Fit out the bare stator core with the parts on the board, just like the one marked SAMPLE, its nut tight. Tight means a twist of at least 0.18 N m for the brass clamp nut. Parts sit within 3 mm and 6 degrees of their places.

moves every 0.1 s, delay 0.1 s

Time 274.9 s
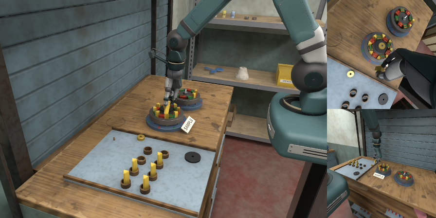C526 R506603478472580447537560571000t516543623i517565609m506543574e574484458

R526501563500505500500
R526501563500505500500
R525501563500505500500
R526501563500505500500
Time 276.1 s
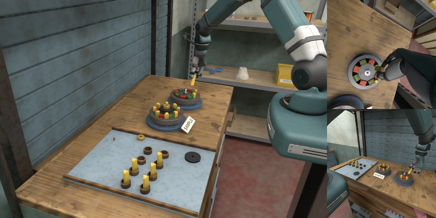C526 R537604555462580453551560561000t516543623i517565609m506543574e583498494

R500512502
hold
hold
hold
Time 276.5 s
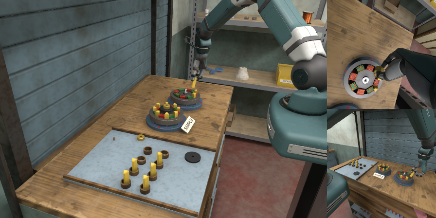C526 R538609558462580454551560561000t516543623i517565609m506543574e582502497

hold
R501503500501499500500
R501507501501498500500
R499507500500498500500
R497506498
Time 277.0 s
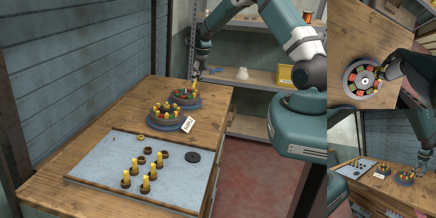C526 R539611558462580453550560562000t516543623i517565609m506543574e582502497

R496505496
R496504495
R496505495
R496507495
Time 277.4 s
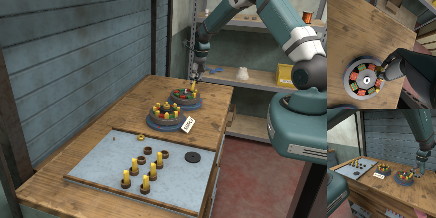C526 R537613557462580453550560562000t516543623i517565609m506543574e581503498

R497509496
R497510498
R498511499
R499511499
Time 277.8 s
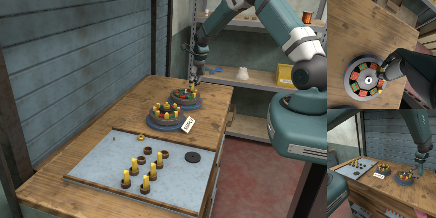C526 R536616556462580453550560562000t516543623i517565608m506543574e580504498

R499510498
R498508497
R498505498
Rt511512495
